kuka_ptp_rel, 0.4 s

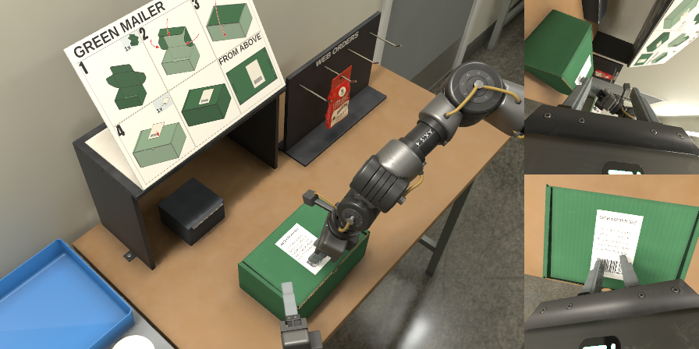R joints 102 -13 -114 80 -60 -3 -15, 556 103 120, 33 11 -94, 33 -94 0, 30. L joints 28 76 -58 126 11 1 -22, 503 275 207, 71 -70 -10, 14 0 99, 70. Torso joints 704. Base. Camera 213 707 1190, 41 -50 -76, -77 -63 0

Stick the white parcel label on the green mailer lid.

R: PTP_REL {A1 -0.85, A2 -0.05, A3 -0.39, A4 0.04, A5 0.31, A6 -0.77, A7 0.04}
L: PTP_REL {A1 0.07, A2 -0.09, A3 0.00, A4 -0.14, A5 -0.10, A6 0.04, A7 0.06}
